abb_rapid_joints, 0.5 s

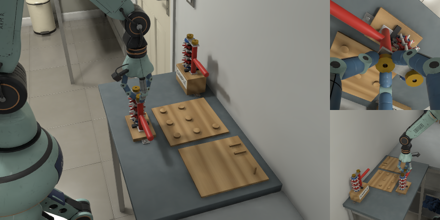R joints -3 3 127 -1 41 -92, 347 17 156, 1 0 -100, -8 100 0, 20, tips 0 -17 146, 16 9 146, -15 10 146. Torso joints 274. Base. Camera 172 -846 771, 23 76 -61, 96 -29 0
MoveAbsJ [-2.8,3.4,126.6,-0.5,41.4,-91.7], vmax, fine, tool0;
g_MoveTo 19.6;
Set_thumb [0.0,-17.3,146.4];
Set_index [15.9,9.2,145.9];
Set_middle [-14.8,9.7,146.1];
Set_torso [273.6];
Set_base [0.0,0.0,0.0];

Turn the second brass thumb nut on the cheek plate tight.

MoveAbsJ [-2.7,3.3,126.6,-0.2,41.6,-29.6], vmax, fine, tool0;
g_MoveTo 4.9;
Set_thumb [0.0,-8.0,142.1];
Set_index [4.6,2.3,139.8];
Set_middle [-4.6,1.8,140.2];
Set_base [-0.1,0.1,0.0];
